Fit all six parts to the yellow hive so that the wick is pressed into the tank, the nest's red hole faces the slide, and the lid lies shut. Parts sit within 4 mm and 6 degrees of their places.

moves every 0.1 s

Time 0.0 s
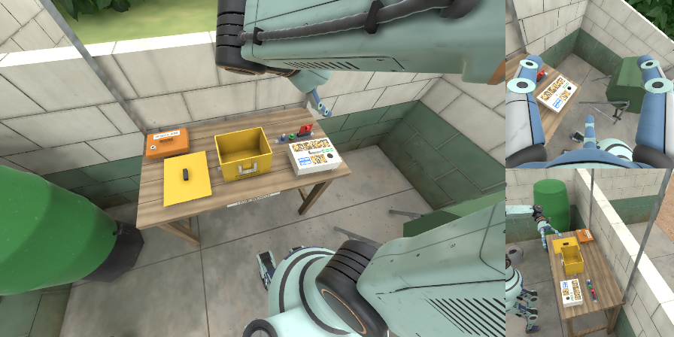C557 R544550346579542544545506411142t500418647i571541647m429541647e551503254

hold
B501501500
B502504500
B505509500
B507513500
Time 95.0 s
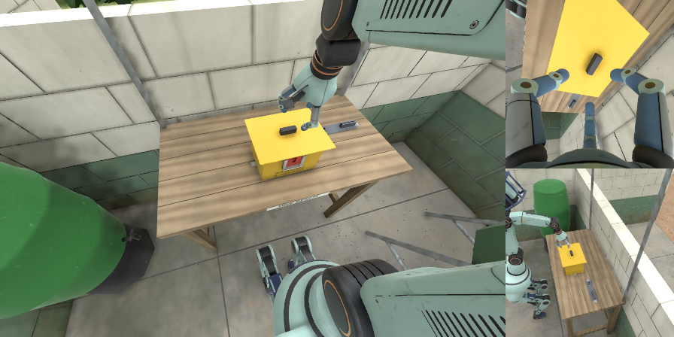C557 R531578349495596529478471593070t500457646i537521646m463522647e548503246

done
